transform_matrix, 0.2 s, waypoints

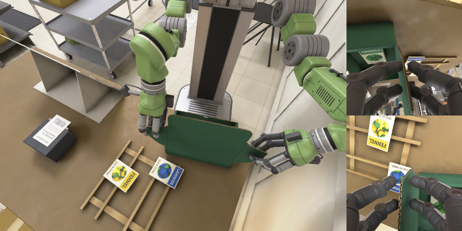R 657 -150 972, 25 0 -97, -97 0 -25, 17, tips 18 -18 146, 18 16 146, -18 15 146, -18 -15 146. L 657 159 942, 13 -67 -73, 98 1 17, 6, tips 18 12 144, 18 -10 143, -18 -10 143, -18 10 143. Base. Camera 902 -31 1460, -53 -13 -84, -24 97 0
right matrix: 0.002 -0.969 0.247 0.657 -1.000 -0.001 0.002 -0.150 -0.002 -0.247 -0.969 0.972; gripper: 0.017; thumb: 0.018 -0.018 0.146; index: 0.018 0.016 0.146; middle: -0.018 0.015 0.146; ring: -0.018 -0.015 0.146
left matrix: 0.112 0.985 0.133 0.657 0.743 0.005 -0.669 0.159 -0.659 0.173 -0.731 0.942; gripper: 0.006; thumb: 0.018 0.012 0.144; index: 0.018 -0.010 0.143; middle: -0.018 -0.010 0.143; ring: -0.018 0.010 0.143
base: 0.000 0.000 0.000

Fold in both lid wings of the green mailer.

right matrix: 0.010 -0.971 0.240 0.657 -1.000 -0.010 0.003 -0.150 -0.001 -0.240 -0.971 0.972; gripper: 0.005; thumb: 0.019 -0.010 0.147; index: 0.018 0.010 0.147; middle: -0.018 0.010 0.147; ring: -0.018 -0.008 0.147
left matrix: 0.112 0.985 0.132 0.657 0.743 0.006 -0.669 0.160 -0.660 0.173 -0.731 0.943; gripper: 0.000; thumb: 0.018 0.001 0.140; index: 0.018 0.006 0.136; middle: -0.018 0.005 0.137; ring: -0.018 -0.005 0.137
